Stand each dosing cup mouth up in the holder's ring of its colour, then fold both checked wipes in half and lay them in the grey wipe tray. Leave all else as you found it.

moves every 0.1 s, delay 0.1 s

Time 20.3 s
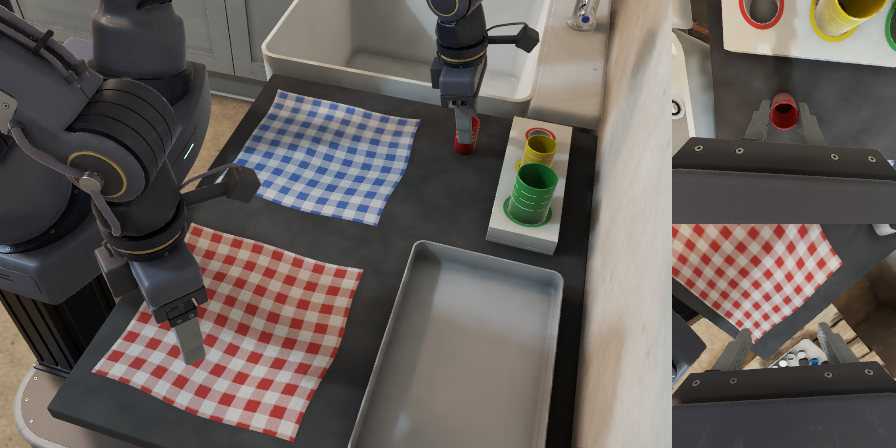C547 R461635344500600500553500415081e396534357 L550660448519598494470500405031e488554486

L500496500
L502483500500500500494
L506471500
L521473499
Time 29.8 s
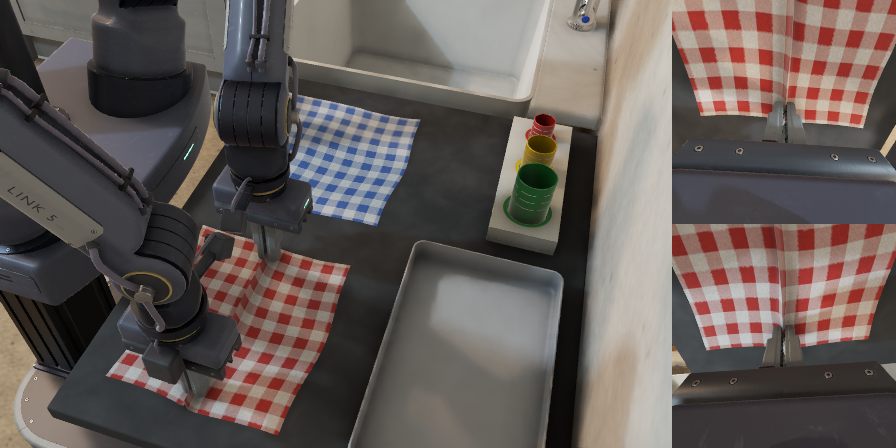C547 R461666344500600500595500468002e417543345 L478666393500600500405500533003e482557453

R499481501 L498482501
L500490501
R500498501
hold
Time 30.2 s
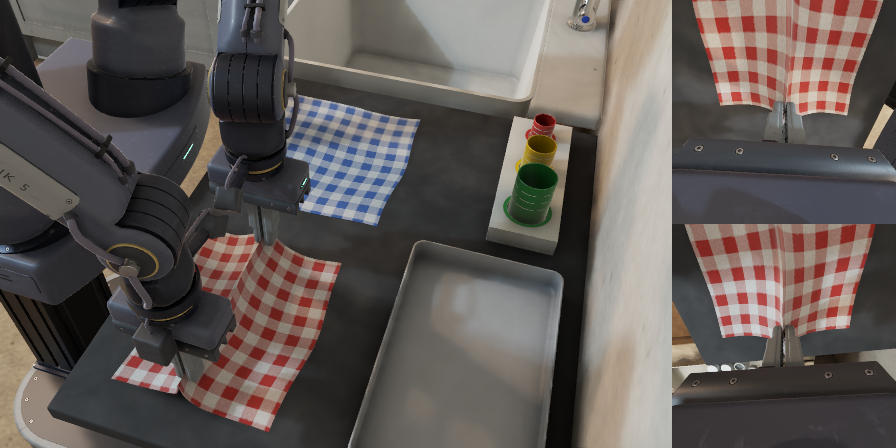C547 R461659344500600500595500468002e411540348 L478659393500600500406500533003e480553456

hold
R500496501 L499497501
R504483499499500498500 L503484500499500498500
R509468498498500496500 L509468499498500496500
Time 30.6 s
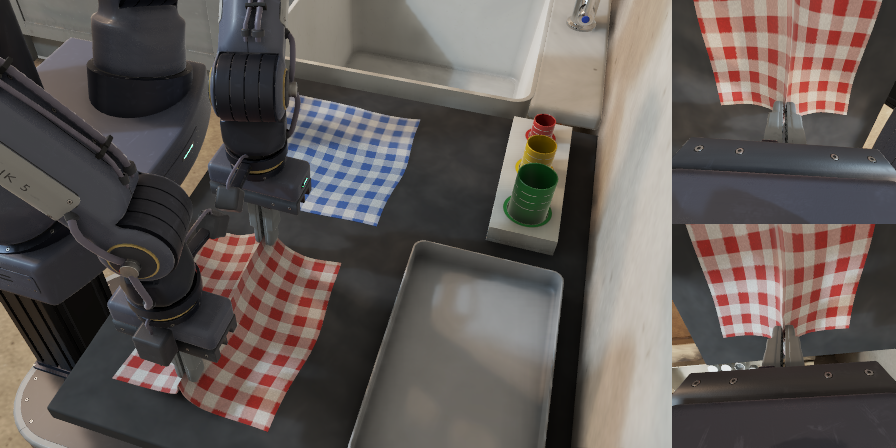C547 R461659344500600500595500468002e411540348 L478659393500600500405500533003e480553456

R516458497498500495500 L515458498498500494500
R524456496498500493500 L523457496498500493500
R532464493496499489500 L532464493497499490500
R540472491495499486500 L539473491495499486500
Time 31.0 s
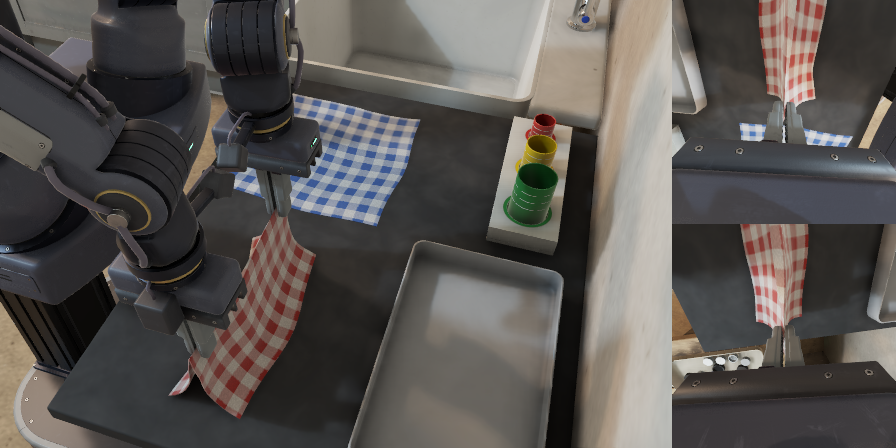C547 R468642343508600497594491468002e402536353 L484642392508600497406509533003e476547462

R547480489495499484500 L545480489494499484500
R551487488494499484500 L549486488494499484500e501501498
R553491487494499483500 L552491488494499483500e503504494
R552494487494499484500 L551495488495499484500
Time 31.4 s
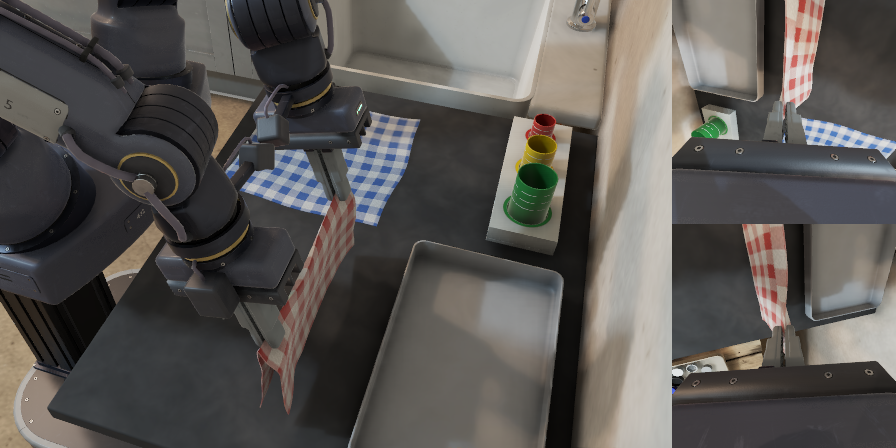C547 R488633338530595490590469471002e404536352 L504633387530595490410531530003e474545463

R551497486495500488500 L549497486496500488500
R551500484497500491500 L551500485497500491500
R550504484498500492500 L551505485497500492500
R549506484497500493500 L548506484497500493500
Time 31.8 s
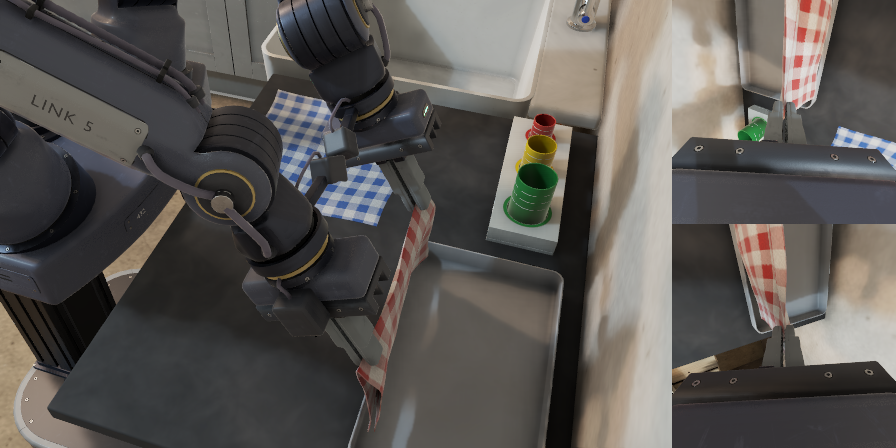C547 R511632332547587485583451474002e417541349 L527632381547587485417549527003e477550458

R549506484497500493500 L549506484497500493500
R547507485497500493500 L548508485497500493500
R542511486497500493500 L542512487498500493500
R532516489498500494500 L532516490498500494500
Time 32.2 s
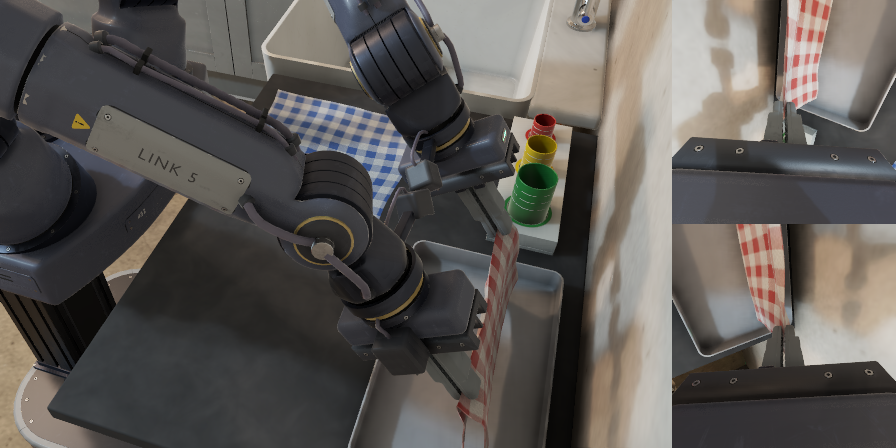C547 R533635325555582483578442475002e432549345 L549635374555581482422558525003e484560451

R511521497499500496500 L511521497
R490525504 L490525504
R478525508499500499500 L479525507e497498498
R476525509 L476525509e496497498
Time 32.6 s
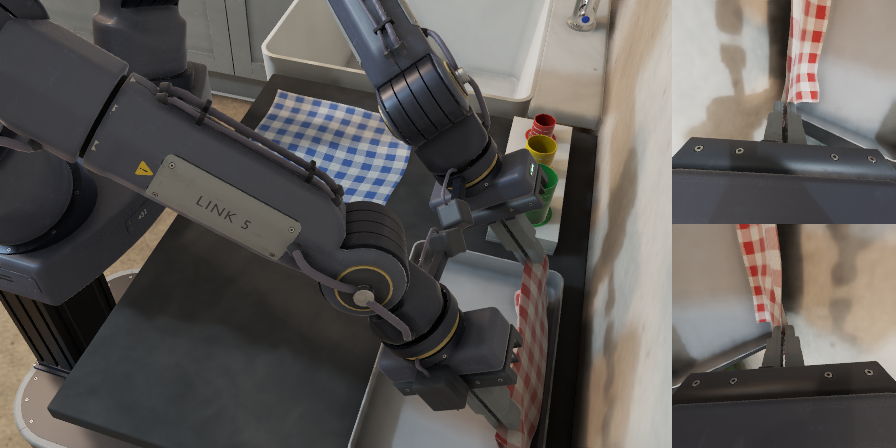C547 R540644323560578482574437476002e439555345 L555644372560578481426562524003e486565446

R476524509 L475524510e493495496
R475522509 L475521509e491495494
R474518509 L475518509e491495494
R476515509 L476515509e491495494
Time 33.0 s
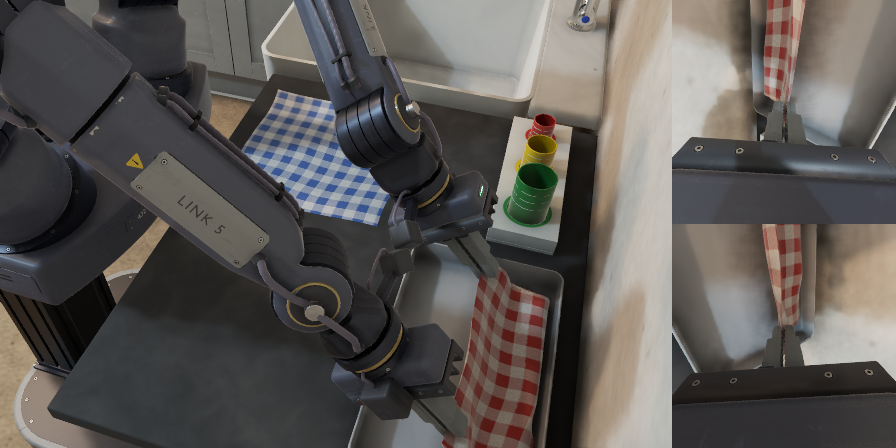C547 R529655327560578481574437477002e441552351 L545654376560578481426563524003e483563445

R478512509 L478513509e491495494
R479510508500500500512 L479511508500500500511e492496495
R487506505 L486506505
R495502502 L495501503
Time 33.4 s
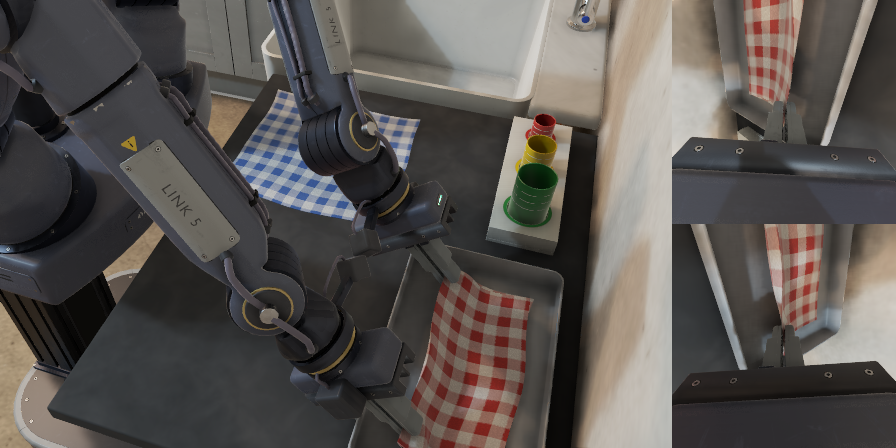C547 R519660330560578481574437477002e444549359 L535661379560578481426563524003e478560442

hold
hold
hold
hold
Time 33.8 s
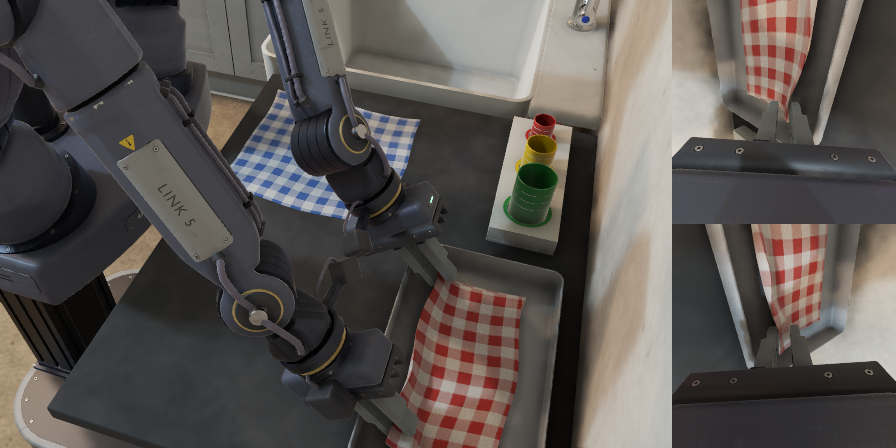C547 R518661330560578481574437477014e444550359 L534661379560578481426563524014e478560442

hold
R490491504 L490492504
R480483507500500501504 L480484507500500500504
R474477510501500503500 L473478509501500502500
R472476513502500506511 L472476512502500506512
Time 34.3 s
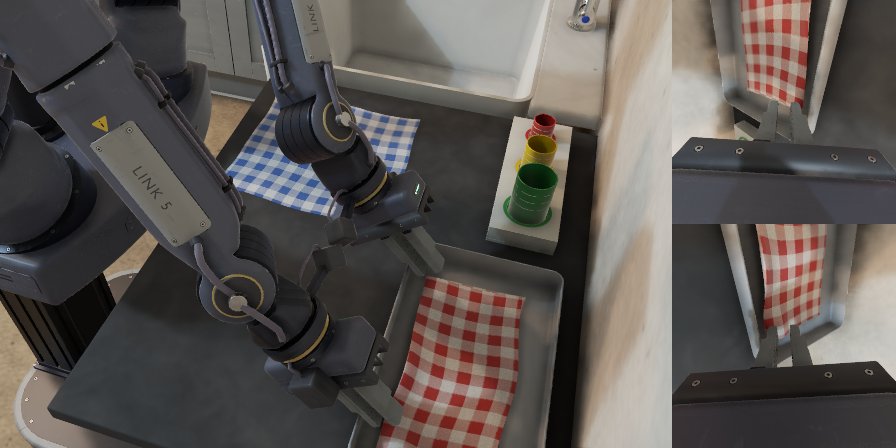C547 R513657332559578482575438476014e440546360 L528657381560578481426562524014e475556444

R470476519503500510500 L471475519503500510500
R471479528504500512512 L472479528504500512510
R479488540504500511500 L480489540504500511500
R487499549503500510505 L488499548503500510504
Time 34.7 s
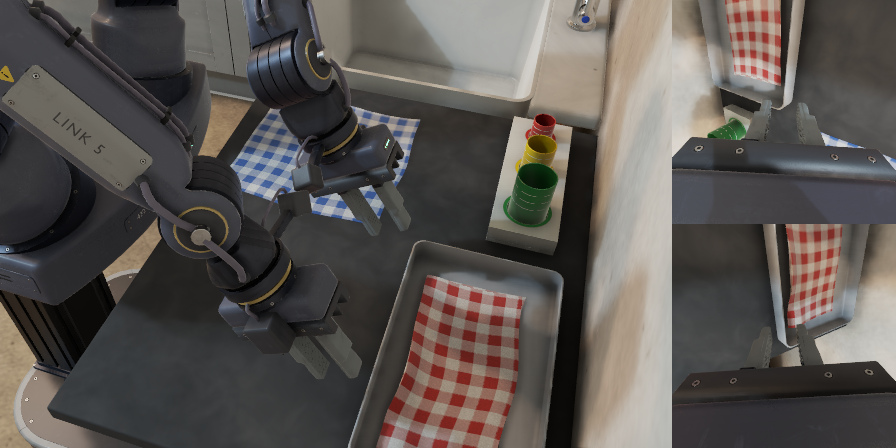C547 R500647341548587485583450474030e421538356 L516647390548587485418550526030e473547456

R492505552503501510500 L493505552503500510500
R492506552503501509504 L493506552503501509504
R491506552503500508500 L493506552504501509500
R492505551503500508504 L492505551504500509505
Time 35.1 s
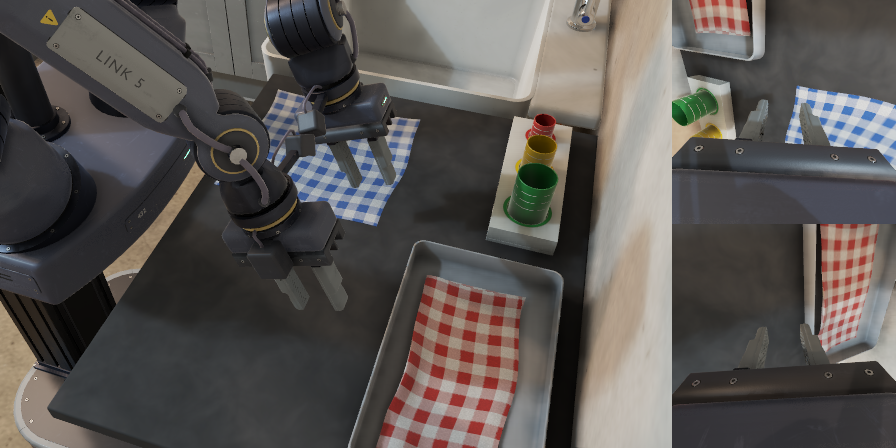C547 R496649363535593488588463471039e423536363 L512649412535593488412537529038e473543473

R492505551503500509500 L492506551503500509500
R492505552504500509505 L493506551503500509504
R492505552504501509500 L493505552503500509500
R491505552503501509504 L492505552503501509504
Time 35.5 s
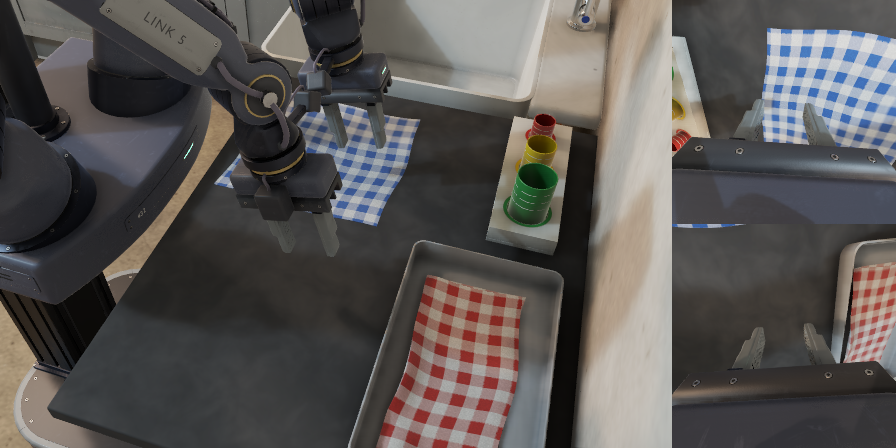C547 R492652385522597493592477469048e429536370 L509652434522597492408523531047e472541488

R491505551503500508500 L492505550504501508500
R492505551504500508504 L492505550504500508505
R492505549504500508500 L493504549503500509500
R492505548503500508500 L493504548503500509500
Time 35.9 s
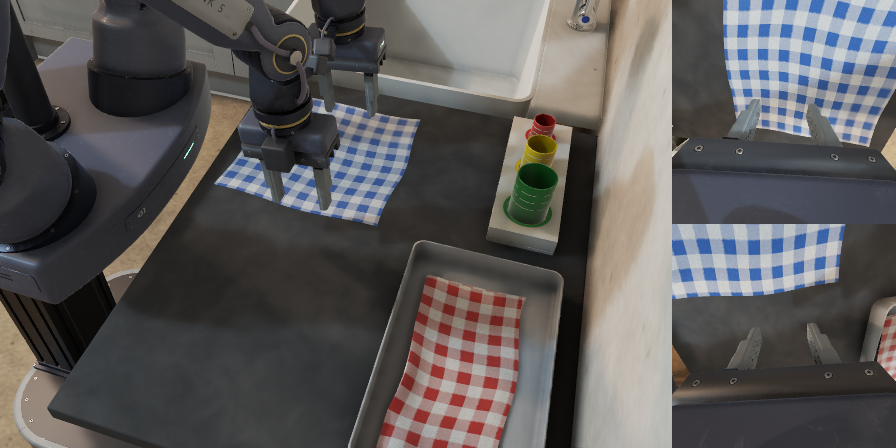C547 R488654408509600497594490468056e436539379 L505654457509600497406510532056e467540501

R493503539502500507500 L494503539503501507500
R495502527502500505500 L495502527502501504500
R497501513 L497501513501500502500
R498500504501500500503
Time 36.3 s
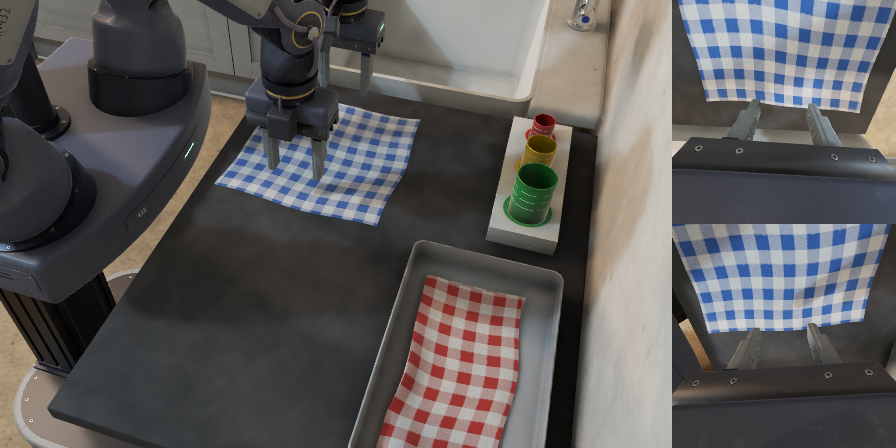C547 R486656423500600499595500467056e443542386 L503656472500600499406501533056e463540509

hold
hold
hold
hold
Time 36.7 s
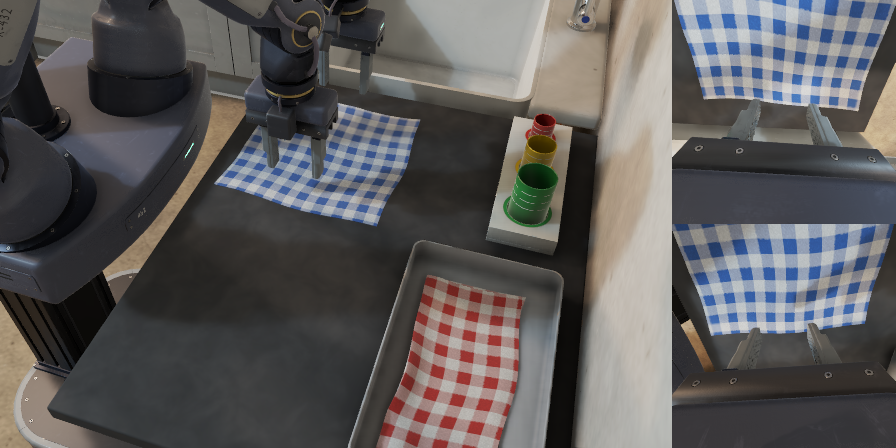C547 R486656423500600500595500467056e443542386 L503656472500600500406500533056e463540509

hold
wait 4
R499499499 L499499498
R499499498
hold
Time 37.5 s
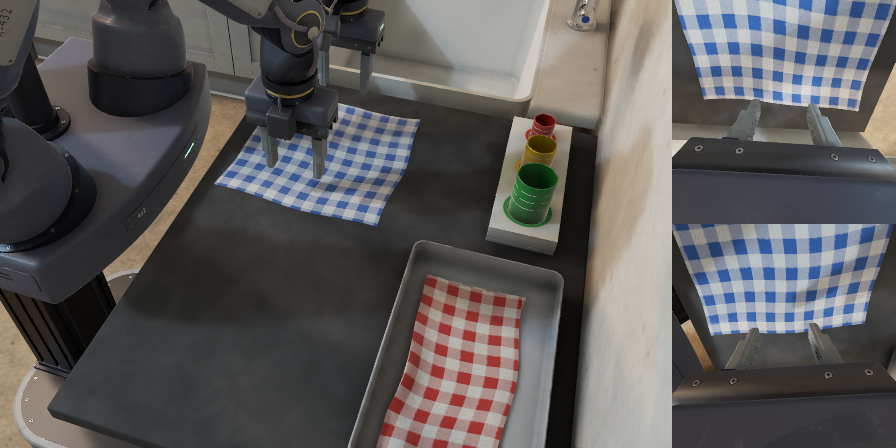C547 R486656423500600500595500468059e443542386 L503656472500600500406500533056e464540509

hold
R499500500
R499502500 L499501500
R499512499 L498512499
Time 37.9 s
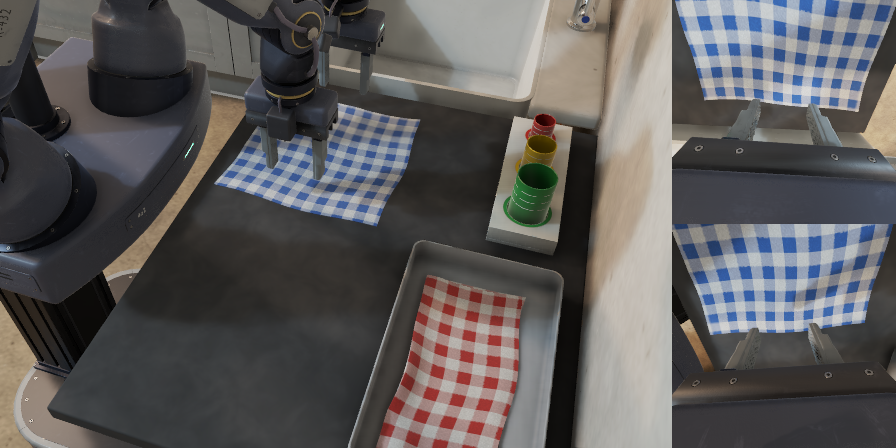C547 R486656423500600500595500468059e443542386 L503656472500600500406500533056e464540509

R499523499 L498523498
R500525499 L499525498
R500521498 L499521498
R499515498500500500500 L498514499
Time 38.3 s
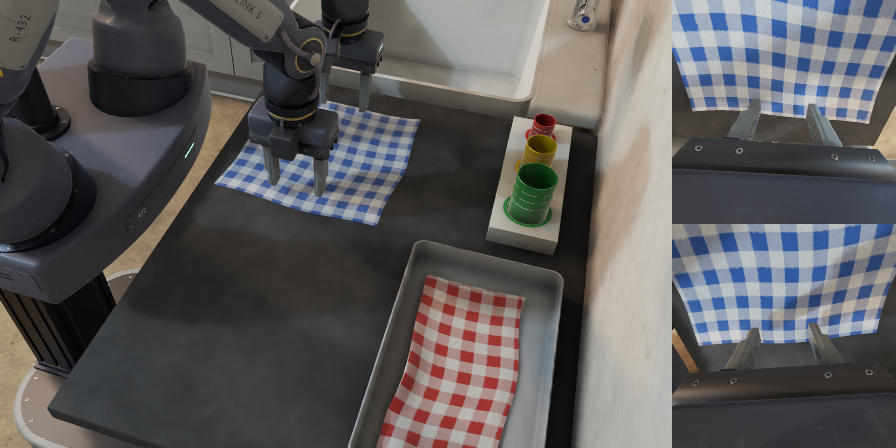C547 R486665423500600500595500468059e448546388 L503665471500600500406500533056e470543507

R498510499 L498509499
R499505500 L499505500
R499503500500500500490 L500502500500500500490
R499503501500500500490 L500502501500500500490
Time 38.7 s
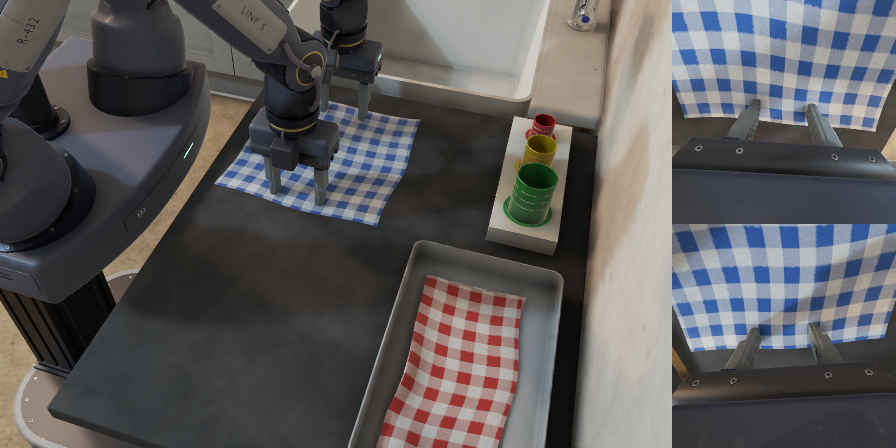C547 R486668422500600500595500468059e451548390 L503668471500600500406500533056e474545505

R500503502500500500490 L500502502500500500490
hold
R499502502501500500490 L500502502500500500490
R499502501501500500490 L500502501500500500490
